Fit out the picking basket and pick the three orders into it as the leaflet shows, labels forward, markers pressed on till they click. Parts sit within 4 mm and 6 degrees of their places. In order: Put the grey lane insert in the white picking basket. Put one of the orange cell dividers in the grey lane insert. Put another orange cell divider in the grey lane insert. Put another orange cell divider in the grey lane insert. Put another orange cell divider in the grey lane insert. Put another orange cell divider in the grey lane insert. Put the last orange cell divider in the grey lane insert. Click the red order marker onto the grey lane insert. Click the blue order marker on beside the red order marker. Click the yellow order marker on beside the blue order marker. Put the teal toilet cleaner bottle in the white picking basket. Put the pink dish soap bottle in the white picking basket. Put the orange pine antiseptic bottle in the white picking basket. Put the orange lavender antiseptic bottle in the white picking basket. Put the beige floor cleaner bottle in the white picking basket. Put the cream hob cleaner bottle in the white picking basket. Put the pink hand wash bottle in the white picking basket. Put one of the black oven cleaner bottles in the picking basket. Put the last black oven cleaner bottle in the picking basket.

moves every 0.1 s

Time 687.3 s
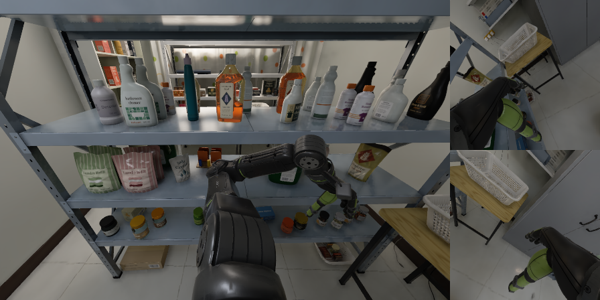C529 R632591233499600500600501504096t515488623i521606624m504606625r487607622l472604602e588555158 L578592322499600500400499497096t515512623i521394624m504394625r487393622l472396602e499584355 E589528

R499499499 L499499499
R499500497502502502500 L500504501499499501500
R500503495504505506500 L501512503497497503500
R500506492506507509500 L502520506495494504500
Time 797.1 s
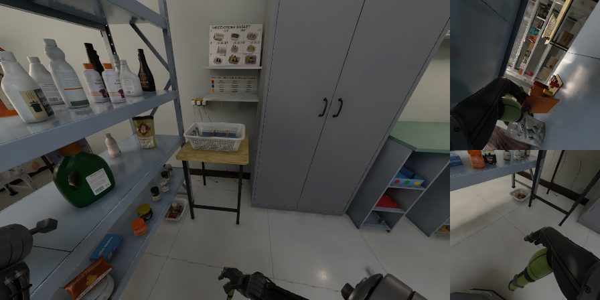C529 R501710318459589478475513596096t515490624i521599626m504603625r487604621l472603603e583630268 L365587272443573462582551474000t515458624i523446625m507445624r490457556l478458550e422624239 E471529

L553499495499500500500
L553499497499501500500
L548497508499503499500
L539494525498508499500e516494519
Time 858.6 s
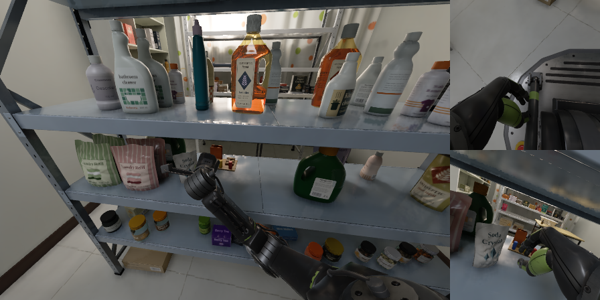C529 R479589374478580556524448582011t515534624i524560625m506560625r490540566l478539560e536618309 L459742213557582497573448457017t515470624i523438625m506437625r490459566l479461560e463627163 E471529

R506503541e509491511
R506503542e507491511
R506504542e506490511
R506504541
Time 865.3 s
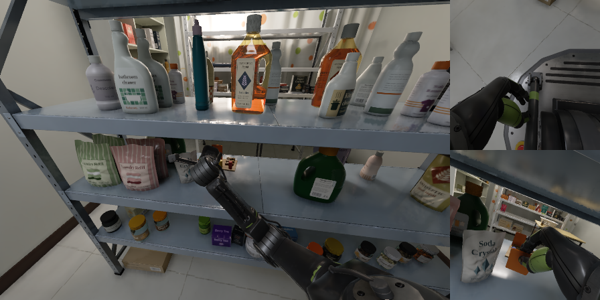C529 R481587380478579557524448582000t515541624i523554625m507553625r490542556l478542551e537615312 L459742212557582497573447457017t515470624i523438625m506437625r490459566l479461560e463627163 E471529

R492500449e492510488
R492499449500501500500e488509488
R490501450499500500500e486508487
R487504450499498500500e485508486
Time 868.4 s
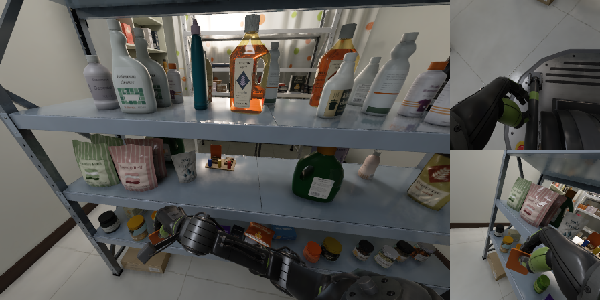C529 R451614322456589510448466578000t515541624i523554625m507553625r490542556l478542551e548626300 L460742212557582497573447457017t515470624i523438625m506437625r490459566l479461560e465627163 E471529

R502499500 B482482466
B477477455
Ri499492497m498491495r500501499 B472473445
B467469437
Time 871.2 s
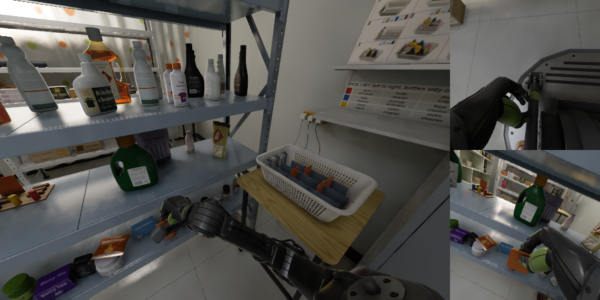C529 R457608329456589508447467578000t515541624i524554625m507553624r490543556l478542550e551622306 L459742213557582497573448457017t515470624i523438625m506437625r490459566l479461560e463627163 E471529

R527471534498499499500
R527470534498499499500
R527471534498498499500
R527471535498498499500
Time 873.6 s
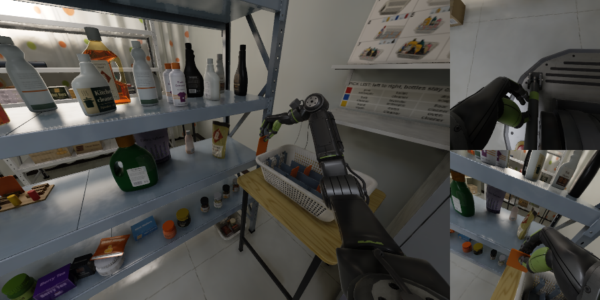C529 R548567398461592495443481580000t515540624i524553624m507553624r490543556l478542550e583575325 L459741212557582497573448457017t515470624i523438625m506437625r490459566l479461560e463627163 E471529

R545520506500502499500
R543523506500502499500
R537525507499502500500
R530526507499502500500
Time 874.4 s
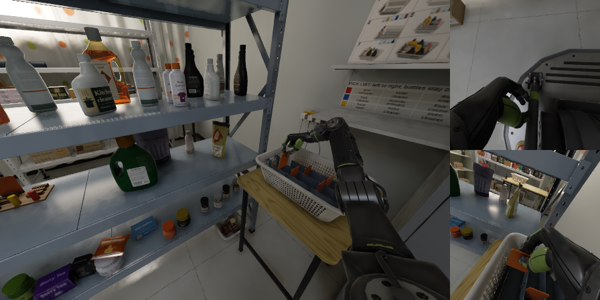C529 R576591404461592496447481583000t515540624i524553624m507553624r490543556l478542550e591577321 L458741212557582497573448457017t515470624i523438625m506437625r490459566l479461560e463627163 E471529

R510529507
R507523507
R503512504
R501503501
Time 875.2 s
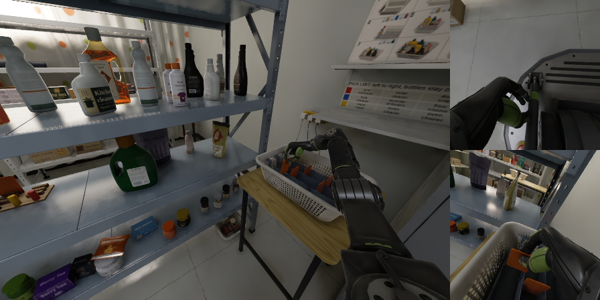C529 R580601407462592496447482583000t515540624i524554624m507553624r490543556l478542550e589576322 L458741212557582497573448457017t515470624i523438625m506437625r490459566l479461560e463627163 E471529

R498498499
R497498499
hold
hold
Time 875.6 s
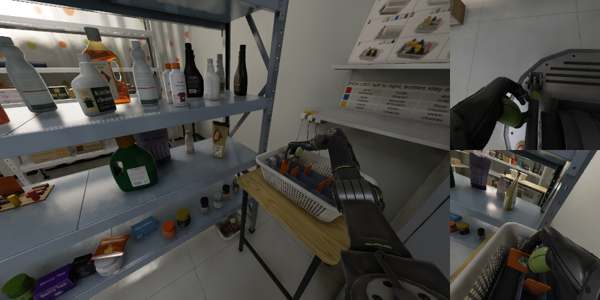C529 R580600407462592496447482583000t515540624i523554625m507553624r490543556l478542550e589576322 L458741212557582497573448457017t515470624i523438625m506437625r490459566l479461560e463627163 E471529

hold
R498500499499499500500
R497501498497498500500
R497502498496497500500
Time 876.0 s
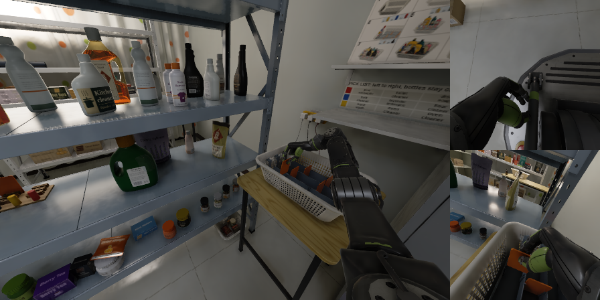C529 R580601406462592493445484582000t515540624i523554625m507553624r490543556l478542550e588575323 L458741212557582497573448457017t515470624i523438625m506437625r490459566l479461560e463627163 E471529

R497503498497498499500
R496503499498499499500
R498504499
R499504500
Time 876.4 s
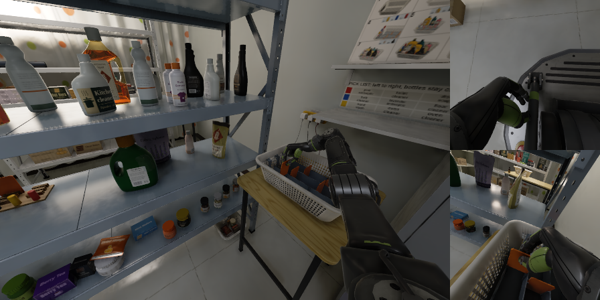C529 R579603406463592490444486582000t515540624i523554625m507553624r490543556l478542550e587573324 L458741212557582497573448457017t515470624i523438625m506437625r490459566l479461560e463627163 E471529

R499505500500500500500
R498505500
R498505500
R499505499
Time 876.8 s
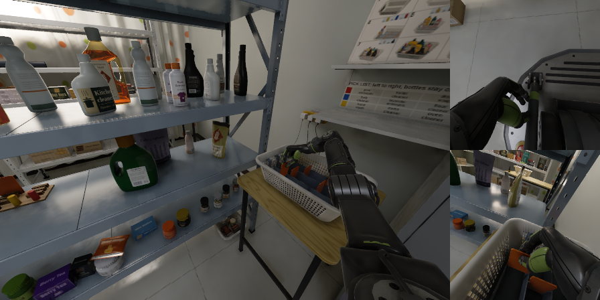C529 R579606406462592490444486582000t515540624i523554625m507553624r490543556l478542550e586573324 L458741212557582497573448457017t515470624i523438625m506437625r490459566l479461560e463627163 E471529

R499505499
R499504500
R498504500
R499505499
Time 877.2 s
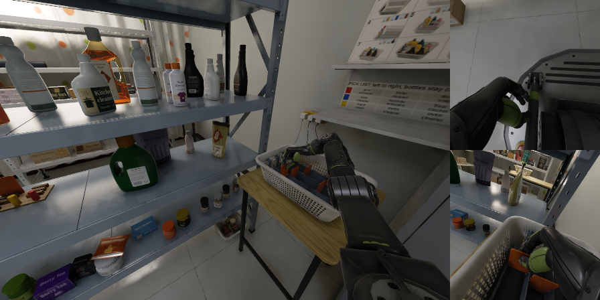C529 R579608406462592490444486582000t515540624i523554625m507553624r490543556l478542550e586574324 L458741212557582497573448457017t515470624i523438625m506437625r490459566l479461560e463627163 E471529

R499505499
R499505500
R498504500
R498504499
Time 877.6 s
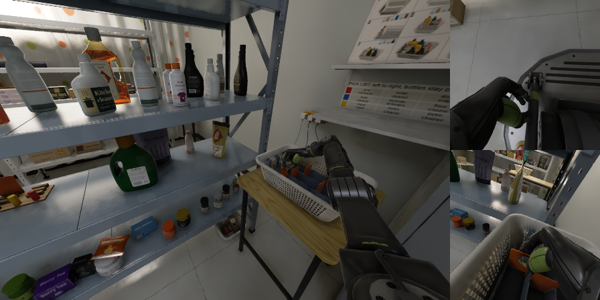C529 R579610406463592490444486582000t515540624i523554625m507553624r490543556l478542550e586575324 L458741212557582497573448457017t515470624i523438625m506437625r490459566l479461560e463627163 E471529

R499505499
R499505500
R499505500
R498505499
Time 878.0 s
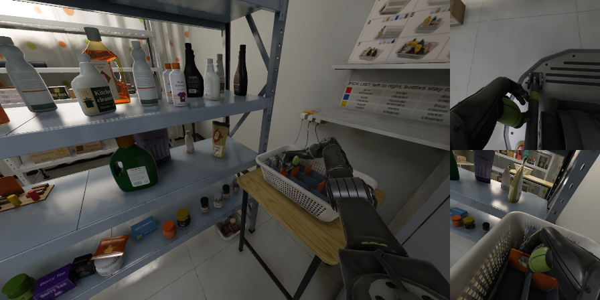C529 R579613406462592490444486582000t515540624i523554625m507553624r490543556l478542550e586576324 L458741212557582497573448457017t515470624i523438625m506437625r490459566l479461560e463627163 E471529

R498505499
R499505499
R499505500
R499506500
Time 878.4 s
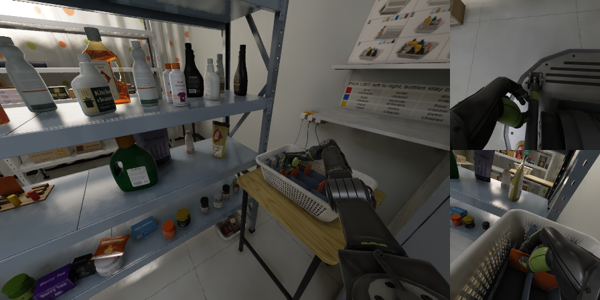C529 R579615406462592490444486582000t515540624i523554625m507553624r490543556l478542550e586577324 L458741212557582497573448457017t515470624i523438625m506437625r490459566l479461560e463627163 E471529

R498505499
R498505499
R499505499
R499503499
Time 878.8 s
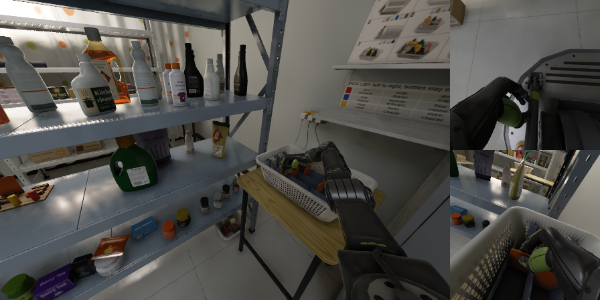C529 R579618406462592490444486582000t515541624i523554625m507553624r490543556l478542550e585577324 L458741212557582497573448457017t515470624i523438625m506437625r490459566l479461560e463627163 E471529

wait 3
Rt501509497i499496499m499496499
Rt500499500i500499500m500499500
Rt500498500i500502500m500502500
R499500500t500496500i500504500m501504500
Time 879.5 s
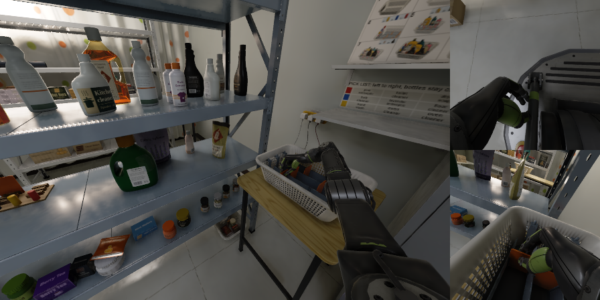C529 R579618406462592490444486582002t515538624i523555625m507555625r490543556l478542550e585577324 L458741212557582497573448457017t515470624i523438625m506437625r490459566l479461560e463627163 E471529

Rt500493500i500509500m500508500r500499502l500499501
Rt500493500m500508500r500498506l500498505
Ri500504500m499505500r500499504l500499504
Rr500497504l501498504
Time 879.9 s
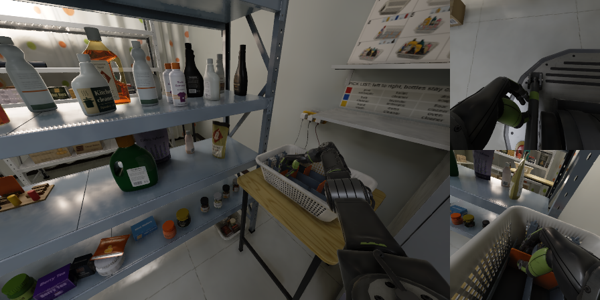C529 R579618406462592490444486582017t515531624i523563625m506563625r490541560l478540555e585577324 L458741212557582497573448457017t515470624i523438625m506437625r490459566l479461560e463627163 E471529

R498494500r500499505l501499504
R498484500l501499504
R498475499
R496470497r500500502
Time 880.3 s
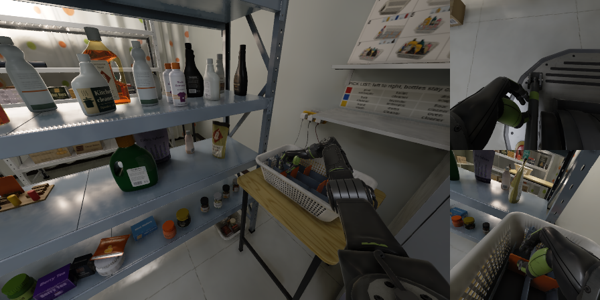C529 R579611405463592490444486582017t515531624i523562625m506563625r490540565l479539559e586577324 L458741212557582497573448457017t515470624i523438625m506437625r490459566l479461560e463627163 E471529

R494465494r500500501l500500501
R491459490500500501500
R492462482501500501500
R495474472502501502500
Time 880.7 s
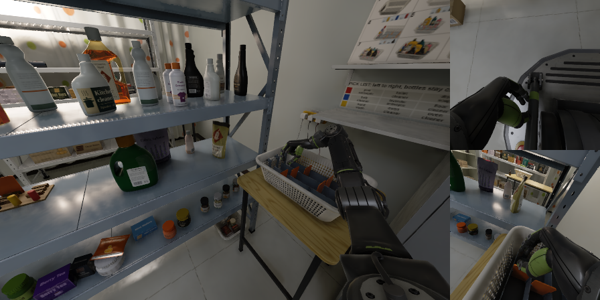C529 R576595399462592491444485582017t515531624i523562625m506563625r490540566l479539559e591580319 L459741212557582497573448457017t515470624i523438625m506437625r490459566l479461560e463627163 E471529

R499483466503501502500
R501489463503501502500
R501492459503501503500
R501493457503500503500
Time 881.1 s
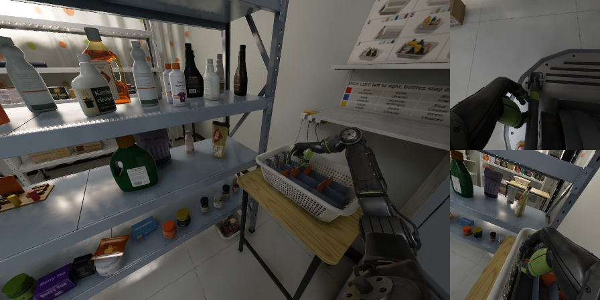C529 R576590382459591497446478582017t515531624i523562625m506563625r490540566l479539559e602591305 L458741212557582497573448457017t515470624i523438625m506437625r490459566l479461560e463627163 E471529

R502494453503500503500
R503494449504501503500
R504494447504502503500
R504494448504501503500e503523465
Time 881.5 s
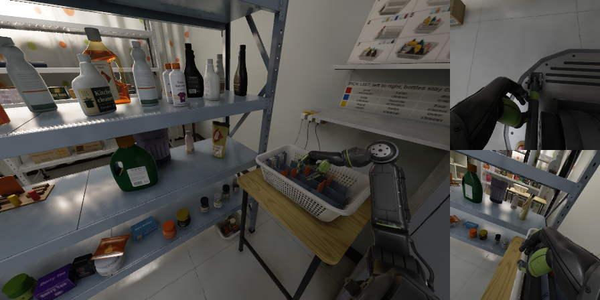C529 R577588360455589505449470581017t515531624i523562625m506563625r490540566l479539559e602606292 L458741213557582497573448457017t515470624i523438625m506437625r490459566l479461560e463627163 E471529

R503494449503501503500e511514458
R503493448503501503500e509513457
R503493448504501503500e507511455
R503493448504501503500e504509454
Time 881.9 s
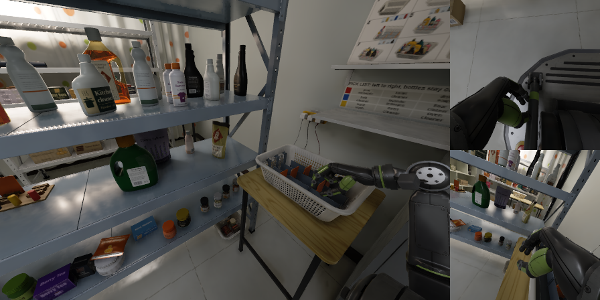C529 R579585337452587512452463580017t515531624i523562625m506563625r490540566l479539559e605612273 L458741213557582497573448457017t515470624i523438625m506437625r490459566l479461560e463627163 E471529

R503493448504500503500e502507453
R503493448504500503500e499507452
R504493449504501504500e495505452
R503493453504501503500e493503452
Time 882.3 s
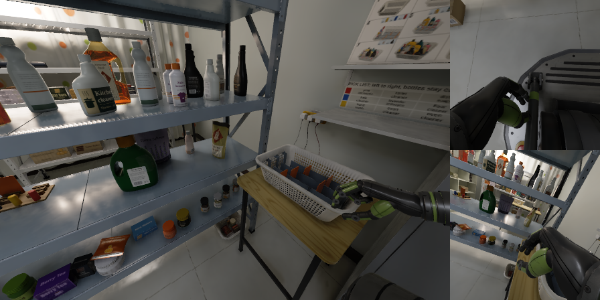C529 R580582314449584518455456578017t515531624i523562625m506563625r490540566l479539559e605615253 L458742213557582497573448457017t515470624i523438625m506437625r490459566l479461560e463627163 E471529

R502495462503501502500e493501461
R501496475502500502500e494502476
R501498489
hold
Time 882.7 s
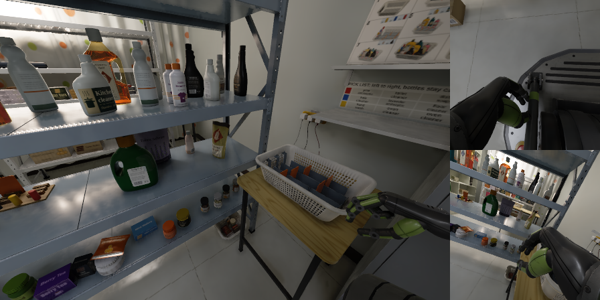C529 R581581305448583521457453577017t515531624i523562625m506563625r490540566l479539559e603615242 L458741213557582497573448457017t515470624i523438625m506437625r490459566l479461560e463627164 E471529

hold
hold
hold
hold
B501502501
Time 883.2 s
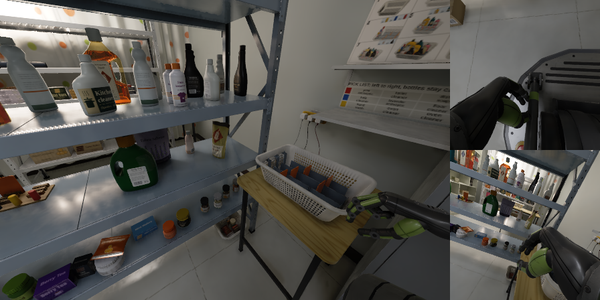C529 R581581305447583521457453577017t515531624i523562625m506563625r490540566l479539559e603615242 L458741213557582497573448457017t515470624i523438625m506437625r490459566l479461560e463627164 E471529

B502506502
B504510503
B506515504
B509519505
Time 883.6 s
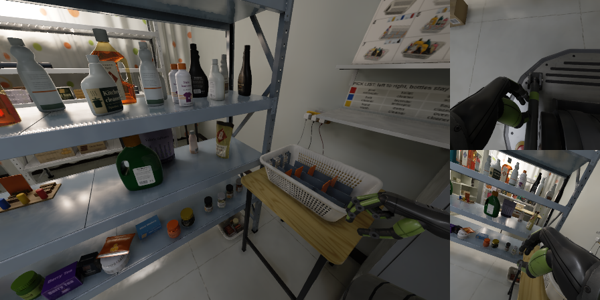C529 R581581305447582520457453577017t515531624i523562625m506563625r490540566l479539559e603615242 L458741213557582497573448457017t515470624i523438625m506437625r490459566l479461560e463627164 E471529

B510524507
R498499501 B512528509
B514532510
B515536510
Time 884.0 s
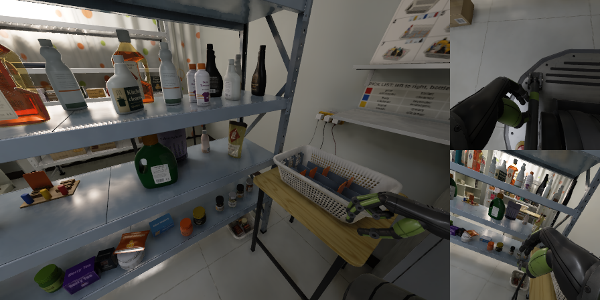C529 R581581305447582521457453577017t515531624i523562625m506563625r490540566l479539559e604615241 L458741213557582497573448457017t515470624i523438625m506437625r490459566l479461560e464627164 E471529

B516540512
B518544513
B520547514
B521550515
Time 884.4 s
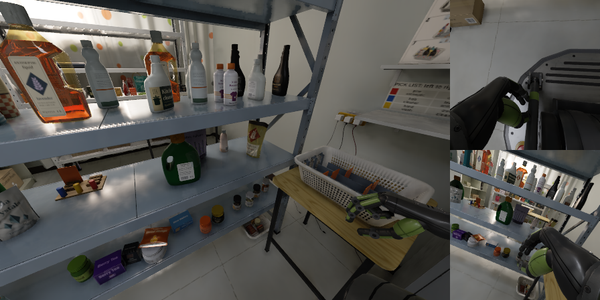C529 R581581305447582521457453577017t515531624i523562625m506563625r490540566l479539559e605615241 L458741213557582497573448457017t515470624i523438625m506437625r490459566l479461560e465627164 E471529

B522553516
B523556517
B524559517
B525561518
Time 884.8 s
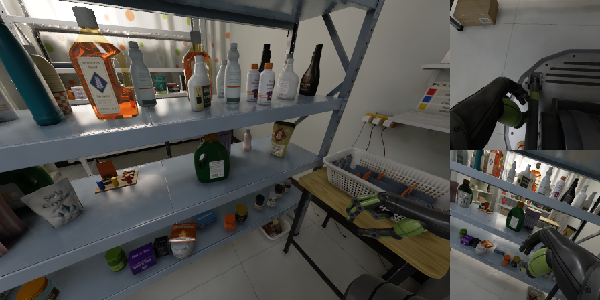C529 R581581305447583521457453577017t515531624i523562625m506563625r490540566l479539559e606615241 L458741213557582497573448457017t515470624i523438625m506437625r490459566l479461560e466627164 E471529

B525562519
B526565520
B527566519
B528567519
